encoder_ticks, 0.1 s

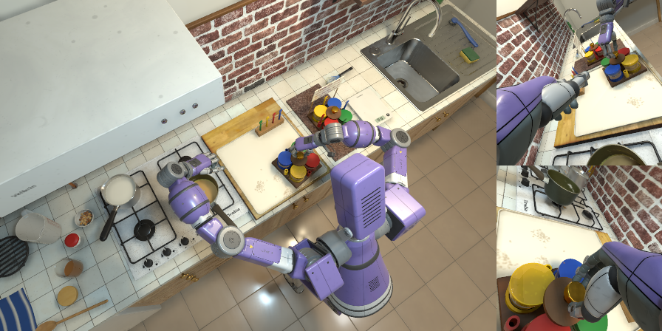R joints 104 52 -68 117 82 -69 12, 473 -96 146, 0 -1 -100, 61 79 -1, 28, tips 13 26 124, 24 69 125, 6 68 124, -10 41 59. L joints 148 47 -119 46 -30 91 109, 558 332 300, 0 -10 -100, -31 95 -9, 0, tips 65 -95 80, 23 -80 105, 5 -84 111, -13 -79 106. Torso joints 441. Base. Camera 96 435 1411, 33 -21 -92, -53 -85 1
3226,2641,1274,3383,2983,1263,2186,28,13,26,124,24,69,125,6,68,124,-10,41,59,3730,2585,689,2573,1705,3088,3290,0,65,-95,80,23,-80,105,5,-84,111,-13,-79,106,441,0,0,2048

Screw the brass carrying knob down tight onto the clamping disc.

3249,2610,1246,3471,2777,1138,2615,13,17,41,120,23,62,124,6,63,123,-10,42,56,3729,2584,689,2569,1705,3089,3288,0,65,-95,80,23,-81,105,5,-85,111,-14,-78,106,441,0,0,2048
